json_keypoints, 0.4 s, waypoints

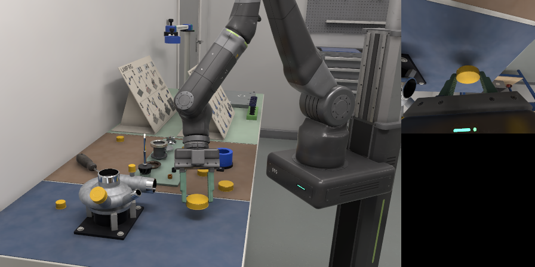R 504 66 51, 18 47 -86, -94 34 -1, 54. Camera 890 879 507, -41 -86 -30, -90 43 2
{"arm": {"points": [482.8, 9.5, 154.9, 538.8, 53.7, 51.6, 469.3, 79.0, 51.2]}}

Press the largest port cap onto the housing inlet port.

{"arm": {"points": [565.7, -21.9, 263.8, 619.7, 27.3, 163.4, 559.4, 48.8, 161.8]}}
